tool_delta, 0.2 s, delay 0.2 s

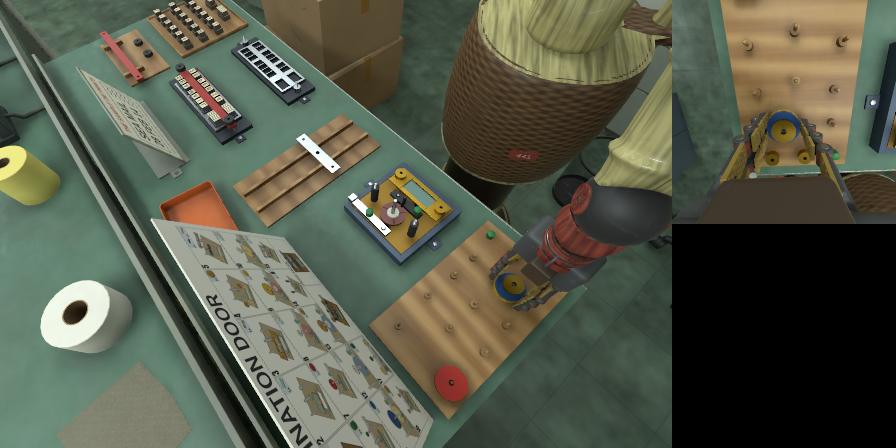R 288 600 186, 0 100 1, -64 -1 77, 49. Base. Camera 635, -4 88 47, 100 4 0

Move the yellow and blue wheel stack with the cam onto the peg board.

R500501504500501500511 B500500500
